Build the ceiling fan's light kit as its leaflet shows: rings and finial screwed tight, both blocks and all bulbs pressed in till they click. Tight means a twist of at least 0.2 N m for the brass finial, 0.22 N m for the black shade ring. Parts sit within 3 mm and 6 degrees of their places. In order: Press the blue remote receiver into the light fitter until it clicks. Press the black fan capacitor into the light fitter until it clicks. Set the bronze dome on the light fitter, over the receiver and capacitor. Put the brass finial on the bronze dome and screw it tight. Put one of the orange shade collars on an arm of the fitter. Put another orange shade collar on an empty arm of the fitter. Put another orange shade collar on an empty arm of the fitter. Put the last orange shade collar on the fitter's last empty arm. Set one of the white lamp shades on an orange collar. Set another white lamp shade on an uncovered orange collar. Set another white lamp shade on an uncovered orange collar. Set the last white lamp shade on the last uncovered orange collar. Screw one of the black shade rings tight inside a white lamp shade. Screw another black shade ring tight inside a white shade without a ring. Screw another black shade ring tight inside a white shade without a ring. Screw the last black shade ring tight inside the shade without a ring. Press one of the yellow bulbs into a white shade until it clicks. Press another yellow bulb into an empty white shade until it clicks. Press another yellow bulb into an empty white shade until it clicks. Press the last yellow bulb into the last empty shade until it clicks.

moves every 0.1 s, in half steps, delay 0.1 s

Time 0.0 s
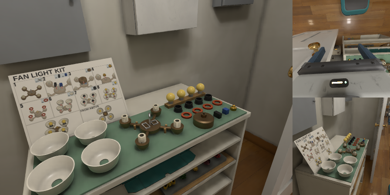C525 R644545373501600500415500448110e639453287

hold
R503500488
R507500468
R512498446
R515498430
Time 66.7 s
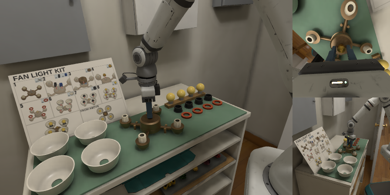C525 R499587395501600501486500599034e547464348

R500500500500384500500
R500500500500382500500
R500500500500382500500
R500498500501384498500
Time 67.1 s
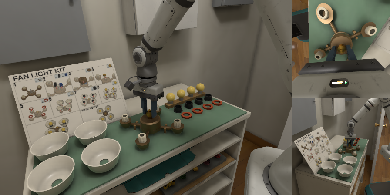C525 R499587395500600501415500553034e547464348

R500500500501384498500
R500500500498384499500
R502500501498384499500
R500500500500384500500
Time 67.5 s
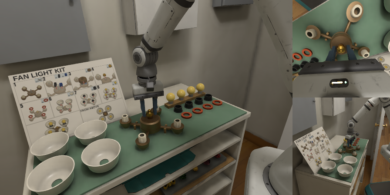C525 R499587395501600500405501469034e547464348

R500500500500382500500
R500498500501382498500
R500500500501384498500
R500500500500384500500
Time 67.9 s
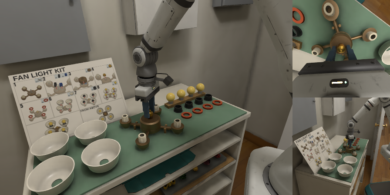C525 R499587396501600501463501407034e547464348

R500500500500384500500
R500498500500384500500
R501498498500382500500
R500500500501382498500
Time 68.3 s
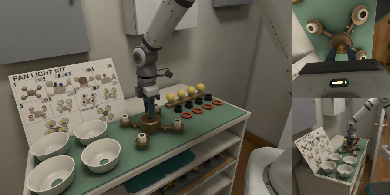C525 R498587395500600500547500412034e547464348

R502500501501384498500
R500500500500384500500
R500500500500392500500
R500500500500432500500
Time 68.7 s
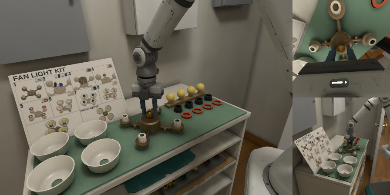C525 R499587395501600501598500479034e547464348

R500500500500474500500
hold
hold
R500498500500502500466
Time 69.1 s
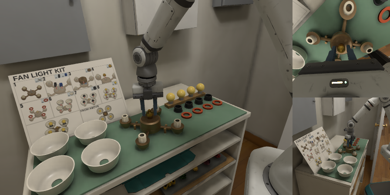C525 R499587395501600501600499499034e547464348

hold
R500500500
hold
R500500500500508500500
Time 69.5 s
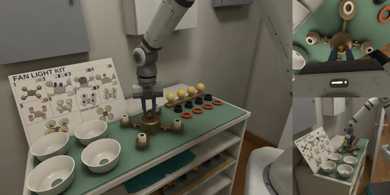C525 R499587395501600501600499499025e547464348

R500500500500544500500
R500500500500586500500
R500500500500606500500
R500500500500608500500
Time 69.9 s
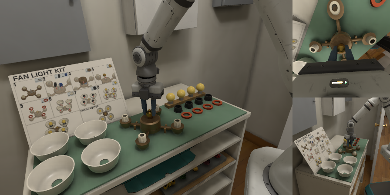C525 R499587395501600500590499457024e547464348

R500500500500608500500
R500500500502608501500
R500500500502608501500
R500500500501610503500
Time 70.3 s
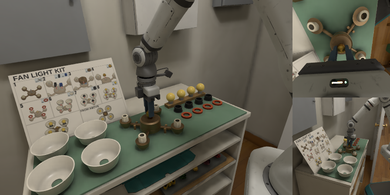C525 R499587395501600500532500405024e547464348

R500500500501610503500
R500500500500608500500
R500500500500608500500
R500500500500610500500
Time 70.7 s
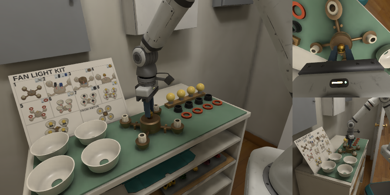C525 R499587395501600500453501412024e547464348

R500500500500610500500
R500500500500608500500
R500500500502608501500
R500500500502608501500
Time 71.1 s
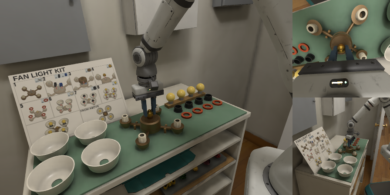C525 R499587395501600500403501474024e546464348

R500500500499608502500
R500500500499610502500
R500500500502610501500
R500500500502608501500
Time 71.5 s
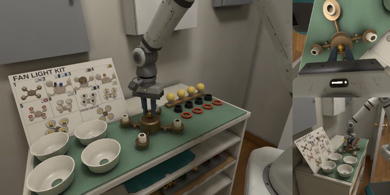C525 R499587395501600500415501553024e547464348

R500502500502608501500
R500502500501604503500
R500500500499568502500
R500500500500526500500
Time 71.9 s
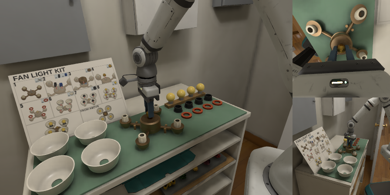C525 R499587395501600500473500596025e547464348

hold
hold
R500500500500516500500
R500500500500528500500
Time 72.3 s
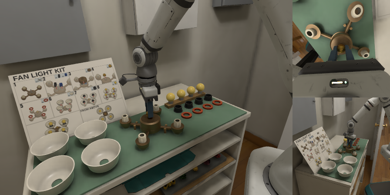C525 R499587395501600500479500598025e546464348

R500500500500522500500
hold
hold
R500500500500530500500
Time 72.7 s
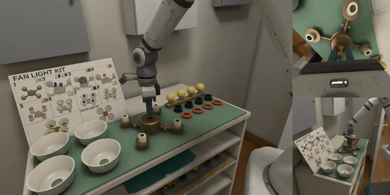C525 R499587395501600500491500600024e546465348

R500500500502554501500
R500500500502542501500
hold
hold
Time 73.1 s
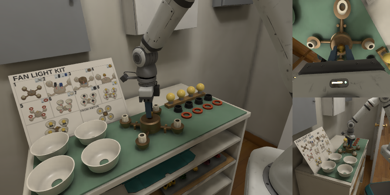C525 R499587396501600501516499599025e546464348

hold
R501500498500532500500
R501500498500556500500
R501500498500542500500
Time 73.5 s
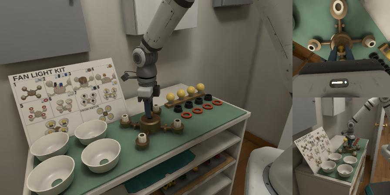C525 R499587396501600501531499595026e546464348

hold
hold
R500500500500502500510
R500500500500502500509
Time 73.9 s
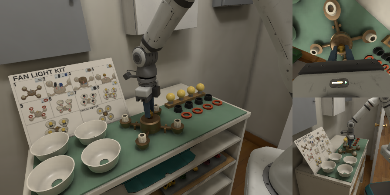C525 R499587395501600501542499591025e546464348

hold
hold
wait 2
R500500500500452500500
R500500500500402500500
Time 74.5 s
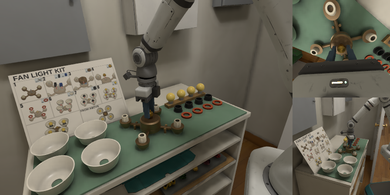C525 R499587395501600501543499590034e546464348

R503500499500384500500
R503498499500392500500
R500498500500432500500
hold
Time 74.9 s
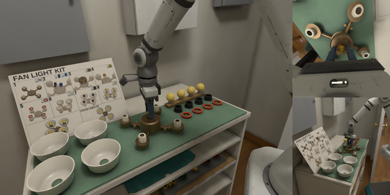C525 R499587395500600501468499595034e547464348

R500500500498496499500
hold
hold
R500500500500500500466
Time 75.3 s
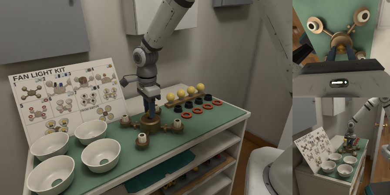C525 R499587395501600500458500591034e547464348

hold
hold
hold
hold
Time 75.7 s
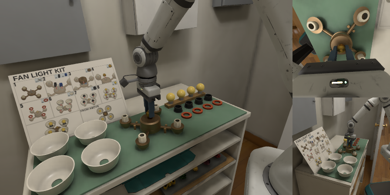C525 R499587396501600500458500591025e547464348

hold
R500500500500506500500
R500500500500528500500
R500500500500548500500
R500500500500538500500
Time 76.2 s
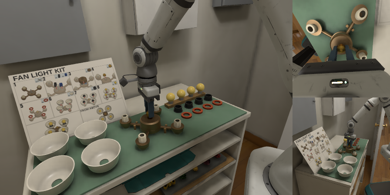C525 R499587395501600500470500595025e547465348

hold
hold
hold
R500500500502524501500
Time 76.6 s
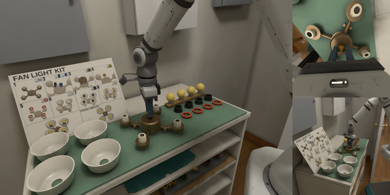C525 R499587395501600500481500598025e546465348

R500500500502544501500
R500500500500534500500
hold
hold
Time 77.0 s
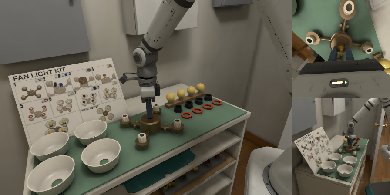C525 R499587395501600500501500600024e547464348

R500500500500524500500
R500500500500544500500
R500500500500536500500
hold
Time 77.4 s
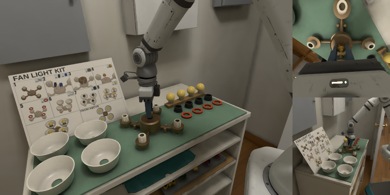C525 R499587395501600500520500598025e546465348

hold
R502500501500526500500
R502500501500544500500
R500500500500534500500
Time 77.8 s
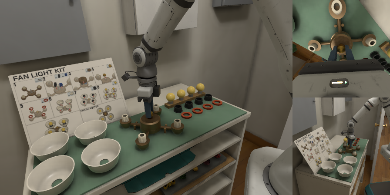C525 R499587395501600500533500594025e546465348

hold
hold
R500500500502502501510
R500500500502502501509
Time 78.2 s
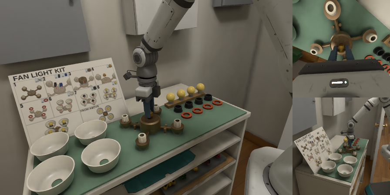C525 R499587395501600500542500591025e546465348

hold
R500498500500500500500
hold
hold
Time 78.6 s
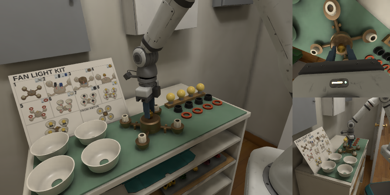C525 R499587395501600501543499590034e547464348

hold
R500474500500500500526
R506450502
R533444514500498500500
R564456532500494500500
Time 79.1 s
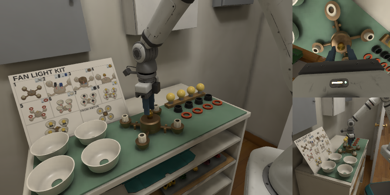C525 R499582396501600501543499590040e549462346

R589488545500492500500
R600520550500492500500
R602536551498494499500
R601540553498494499500
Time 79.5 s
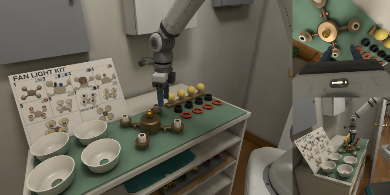C525 R516579404500600500538500592060e558460347

R597546548500492500500
R587550542
R555548528501496498500
R527540514
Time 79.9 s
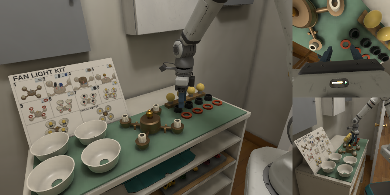C525 R537588414499600499534501594060e564462356

R507526503
R502512501
R500504500
hold
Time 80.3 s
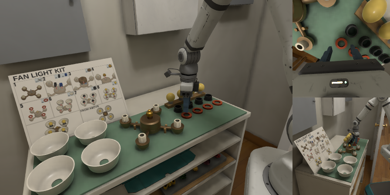C525 R540594416500600499533501594060e563465360

hold
hold
hold
R500520500502500501500
R500540500
